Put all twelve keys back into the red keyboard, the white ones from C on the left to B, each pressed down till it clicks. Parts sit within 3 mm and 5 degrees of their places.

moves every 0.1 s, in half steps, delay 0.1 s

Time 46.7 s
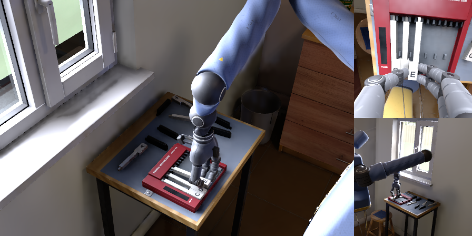C540 R532756489508600498551498586018t500479676i515520678m485519678e585622565

R499502498
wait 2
Rt500507498i500493498m500494498
Rt500502499i500498499m500498499
Rt500499500i500501500m500501500
Rt500498500i500502500m500502500
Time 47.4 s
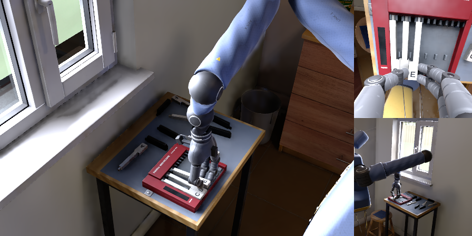C540 R532757489509600497551498586020t500478676i515521678m485521678e585623566

Rt500497500i500503500m500503500
Rt500497500i500503500m500503500
Rt500497500
hold
Rt500498500
hold
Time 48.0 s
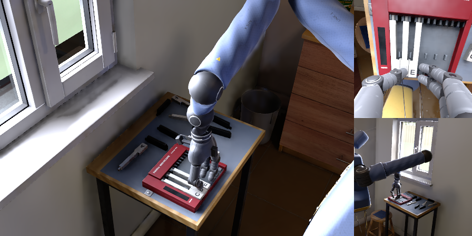C540 R532757489509600497551498586027t500474676i515524678m485524678e585623566

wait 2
R496488498501500502500
R488480501499500506500
R470482506493502512500
R452492511490502517500m500501500
R446500513489502520500
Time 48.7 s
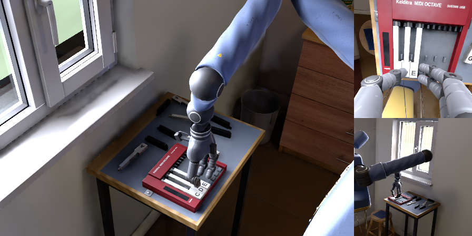C540 R527754490503600494552503585028t500474676i515524678m485524678e590623569

R450506512491502518500e531526527
R470516506495502513500
R490524500
R499520496
R498520494i500502501
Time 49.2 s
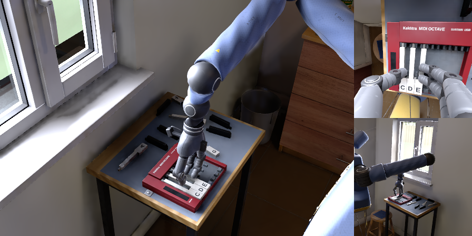C540 R519757493492599489552513584027t500474676i515523677m485524677e593628572

Rm500502502
Ri500503502
R498518494i500504503m500503503
hold
R498516494t500499500i500505503m500504503
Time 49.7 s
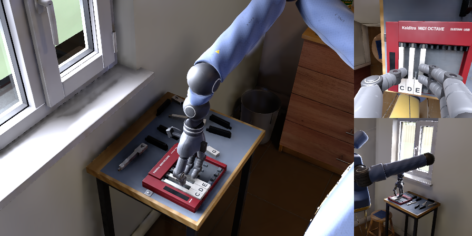C540 R519757493493599490552512584027t500474676i515523676m485523676e592627572

R498502494m500505503
R499484498i500506503m500505503
R499464523498500501500m500504503
R499450552500502500500i500501500m500501500
R499462583502504499500i500498499m500498499e556476522
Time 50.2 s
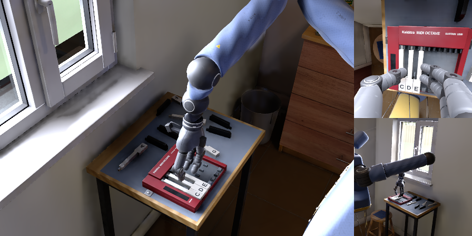C540 R518751498493599489553513584033t500473676i515528679m485528680e598624574

R495486607503506498500e556488525
R491498615503506498500e546502522
R491500615503504498500e542504520
R491500615505504497500e536504517
R494500615505506497500e531502513
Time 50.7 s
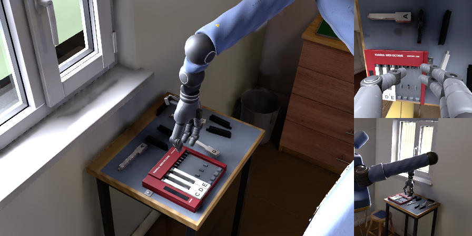C540 R516749529495600492557510582031t500473676i515526678m485526679e611623579

R494498615505506497500e527502511
R496498614506506498500e520502508
R493500614506506498500
R493500614506504498500
R493500614506504498500
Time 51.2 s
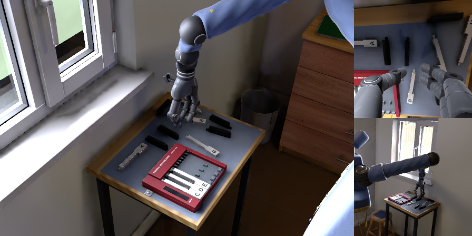C540 R515750560497600495561506579031t500473676i515526678m485526679e617623582

R494500615506506498500
R494500615505506497500
R494500613505506497500e485504496
R492500609506504498500
R492504602506504498500
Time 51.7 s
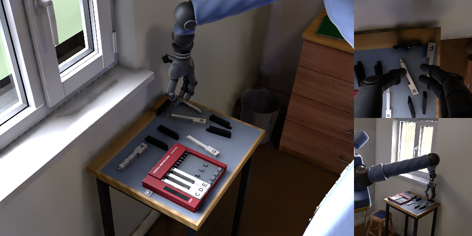C540 R513751592499600498565502576031t500473676i515526678m485526679e615624581

R495520574504504499500
R498532543e487544509
R498530516e493548512
R499518503e497538509
R501506497
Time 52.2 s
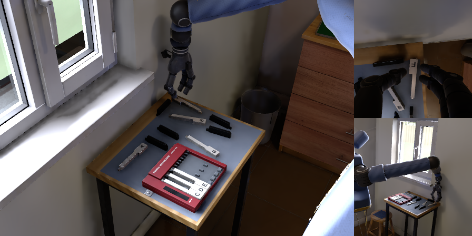C540 R512757604500600499566501575031t500473676i515526678m485526679e613632583

hold
hold
hold
hold
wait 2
R506500491502500499500
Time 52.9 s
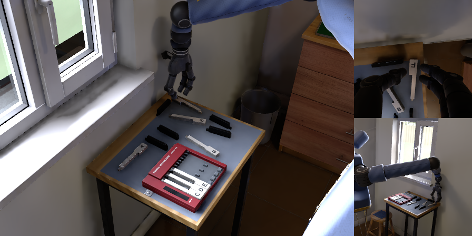C540 R512758604500600500566501575031t500473676i515526678m485526679e613632583

R510504486502502499500
R510512486
R508522490
R505526494
R502524496
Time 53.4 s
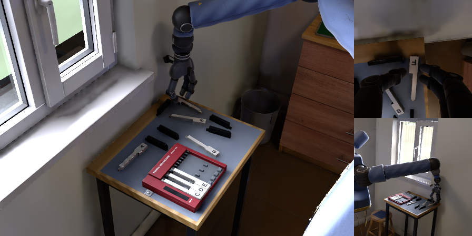C540 R514763602500600500567500574031t500473676i515526678m485526679e614635584

R501514497
R501506497
hold
hold
Rt500504501i500495500m500495500
hold
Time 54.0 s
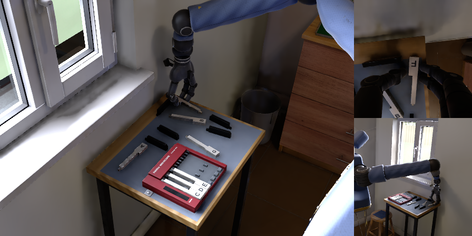C540 R514764602500600500567499574030t500473676i515526678m485526678e614636584

Rt500505500i500495500m500495500
Rt500506500i500495500m500495500
Rt500506500i500495500m500495500
Rt500501500i500498500m500495500
Rt500504498i500497499m500497499
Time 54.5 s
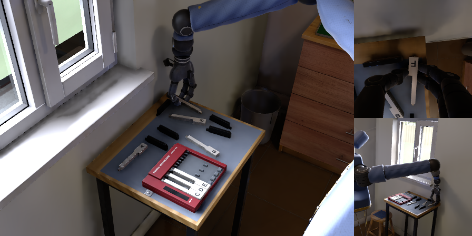C540 R514764602500600500567500574020t500478677i515520679m485520679e614636584

Rt500508496i500494497m500495497
Rt500512495i500492497m500492497
hold
hold
hold
R499484496
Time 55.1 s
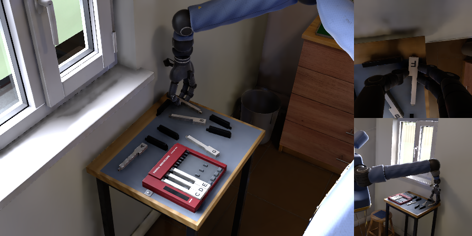C540 R514764602500600500567500574018t500479676i515520678m485520678e614636584

R501462494
R502430489500506500500
R503412476500516500500
R506432452500538500500
R513472426499558498500
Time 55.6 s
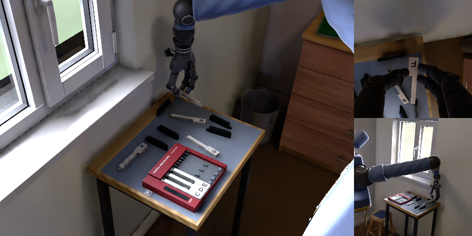C540 R515749596500600501577500564018t500480676i515520678m485520678e618629584

R515496415498566497500e506516505
R512500414498568497500e503516505
R512500412499568498500e500500500
R512498412499570498500e495490496
R515498412498570497500e493498497
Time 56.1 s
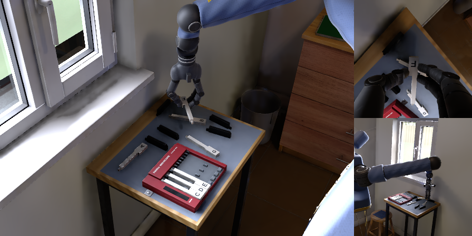C540 R519749574501600500600499507018t500480676i515520678m485520678e620629585

R514498413498570497500e493508500
R514500413499568498500e488492493
R512498414499568498500e484488491
R514498413498568497500e485504496
R514500413498570497500
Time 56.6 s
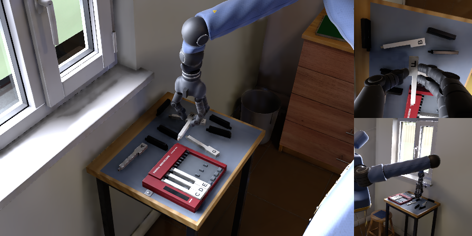C540 R522749551502600499584498446018t500480676i515520678m485520678e618627583

R514500413501570497500e478502493
R514498413501568497500e473482485
R514498413499568496500e472490488
R514498413498568497500e473512492
R514500413499570498500e475520495
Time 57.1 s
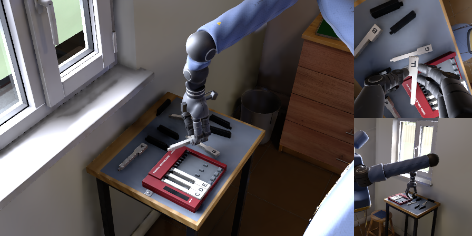C540 R526750528503600499535498406018t500480676i515520678m485520678e611626580

R514500413501570497500e469498487
R514498413499568496500e461478475
R514496413499568496500e460488477
R513498416501566497500e464510486
R512502422501562497500e462522487
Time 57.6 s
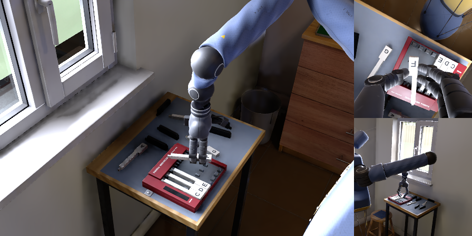C540 R530750506503600498472499404018t500480676i515520678m485520678e600624575

R512510436499552496500e467526491
R507514454501538497500e474524494
R505516475500520500500e487520499
R500514490
R501508497
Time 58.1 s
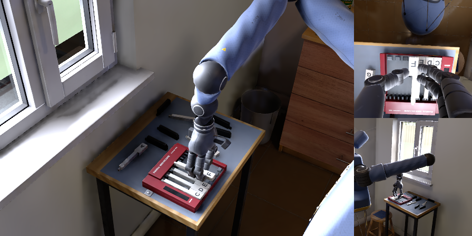C540 R531754496504600497446500416018t500480676i515520678m485520678e594629573

R501502497
hold
hold
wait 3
R498494501498500497500
R499492503495500493500t500509497m500491497
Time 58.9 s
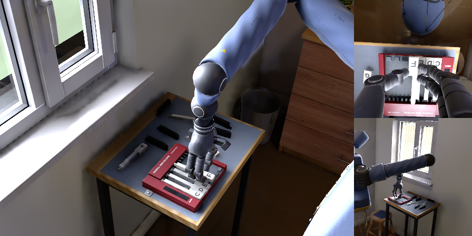C540 R531754496505600496446500416018t500480676i515520678m485520678e594629573

R497496502496500491500
R497502499497500492500
R497506499497500495500
R499506498
hold
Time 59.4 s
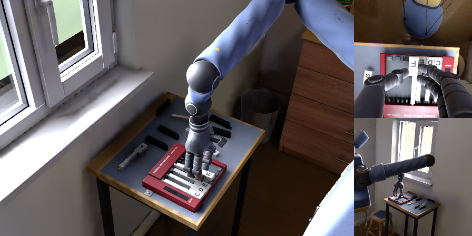C540 R531755497510599493446500416018t500479676i515519678m485520678e593631573

R497500495
R496500498501500497500
R496500501498500494500
R497500499
R499502498
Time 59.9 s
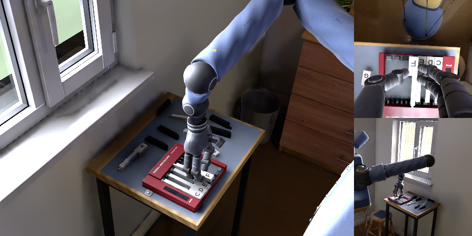C540 R530756497513599492446500416018t500479676i515520678m485519678e592631573

hold
hold
hold
R497498499500498500500
hold
hold
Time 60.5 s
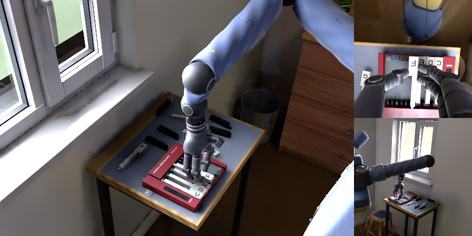C540 R530756497513599492447500415018t500479676i515520678m485519678e591632573

hold
hold
R501498497
hold
hold
Ri500491497m500493498
hold
R501498497
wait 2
Rt500507498i500494498m500495498
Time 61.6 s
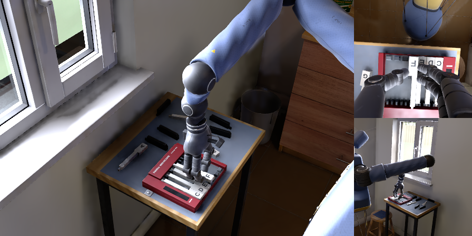C540 R530756497513599492447500415018t500479676i515519678m485519678e591632573

Rt500502499i500498499m500498499
Rt500499500i500501500m500501500
Rt500498500i500503500m500502500
Rt500497500i500504500m500503500
Rt500497500m500504500
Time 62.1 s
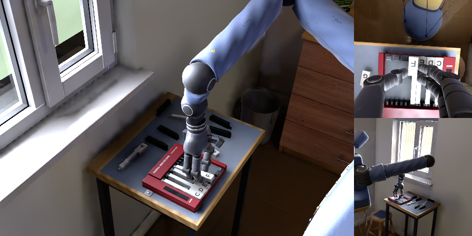C540 R530756497513599492447500415023t500476677i515522678m485521678e591632573

Rt500498500
Ri500501500
hold
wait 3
R497488502503500501500
R493482507507498503500
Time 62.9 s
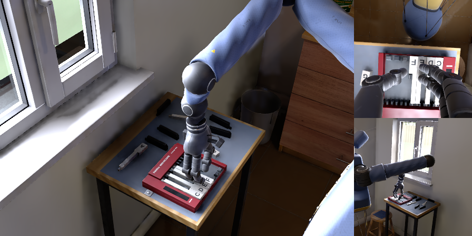C540 R530756497513599493447501415027t500474677i515524678m485524678e591631572

R488484515515498504500i500501500e483456475
R487494523523500506500e469434458
R484502526526500506500t500499500e465448459
R486508522523498506500e468480471
R493518514e477504484
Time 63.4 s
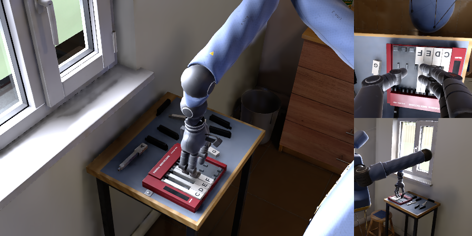C540 R526756504508599512448514416028t500474677i515525678m485524678e584620564

R498522504506500501500
R500520500m500501501
R501520502
Ri500503502m500503502
Ri500504503m500504503
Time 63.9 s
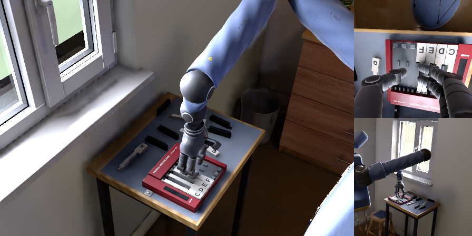C540 R526757504507599512448514416026t500473677i515522676m485522676e583621564

Rm500505503
Ri500505504m500506504
R502516503i500505503m500505503
R502502503t500504499i500502501m500502501
R502484503503498498500t500507498i500499500m500499500
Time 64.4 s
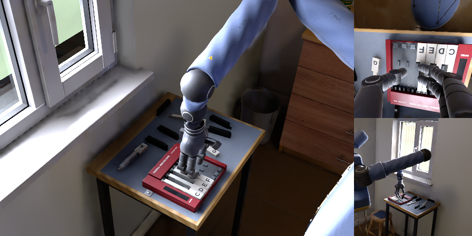C540 R526756504507599512448513416027t500474676i515524677m485523677e584621564

R505464504501482497500t500507498i500496499m500496499
R509448506498464497500t500498501i500500501m500501501
R512460514497446495500m500502501e531466506
R514484520494434495500e531478510
R513498523494430495500e529492514
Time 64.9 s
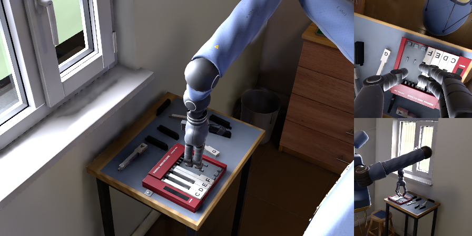C540 R528749508506599511483512402025t500476677i515524678m485523678e590613565

R513502523494428495500t500499500e530494516
R512500521494428495500e530494516
R513498523492428496500e531494513
R513498523492426496500e531494513
R515500521493426497500e531496513
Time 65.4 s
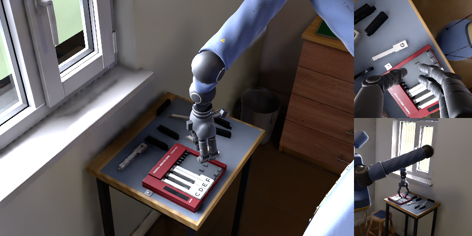C540 R532749515505600508549505413026t500475677i515524678m485524678e599610568

R515500521495428496500e533494516
R512498521495428496500e532492515
R513498523496428498500e531494513
R514498520494428499500e533496514
R514500520494426499500e533496514
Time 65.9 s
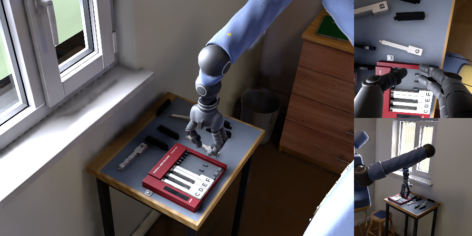C540 R535750521503600505593499463026t500475677i515524678m485524678e607608571

R513500523496426498500e531496513
R513498523496426501500e531494510
R513498523496428501500
R515498521496428501500
R515500521497428499500
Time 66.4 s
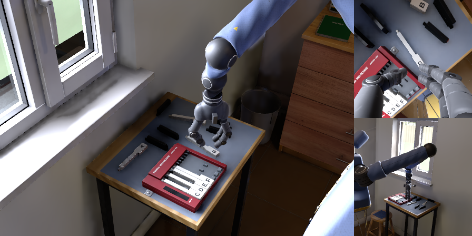C540 R539750528501600502593498536026t500475677i515524678m485524678e615606574

R512500521498428501500e532516519
R511504519497434502500e535534527
R510520515498450501500e521538524
R508534509500468500500e504534517
R503532501500484500500e494526509
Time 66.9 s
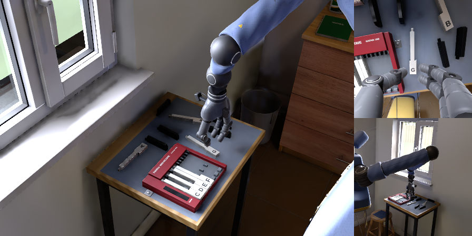C540 R542755532500600500568500573026t500475677i515524678m485524678e621612579

R499518498
R501506497
R501500497
hold
hold
hold
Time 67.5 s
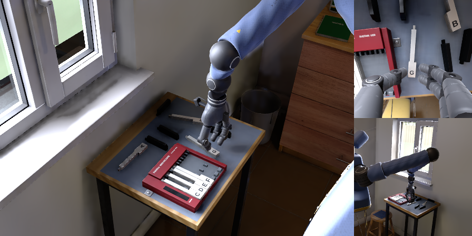C540 R542757532500600500567500575026t500475677i515524678m485524678e620613579

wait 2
R498508497
R497520495
R495528496
R498528497
R501522497
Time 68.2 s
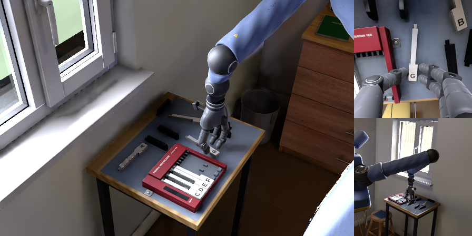C540 R541763532500600500567500575026t500475677i515524678m485524678e617617580

R501512497e503528512
Re508524512
hold
hold
Ri500501500
